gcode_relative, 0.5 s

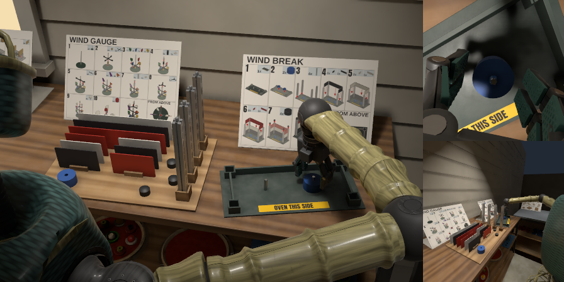R 799 -340 52, 13 -4 -99, -26 -97 0, 73. Base. Camera -322 -611 1040, 70 38 -61, 45 -89 -3

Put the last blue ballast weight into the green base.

G91 G1 X-26.3 Y60.1 Z87.5 A0.0 B0.0 C0.0 S69.8
